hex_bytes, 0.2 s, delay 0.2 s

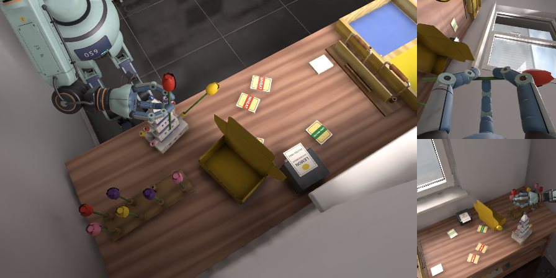R -129 650 345, 99 13 -5, 11 -92 -37, 19, tips 0 -23 146, 20 10 147, -6 3 143. Base. Camera 1007, -3 93 36, 100 3 0

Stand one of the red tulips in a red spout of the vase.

9FB6E289189C79774EF8F800800800800800800800800800800800800
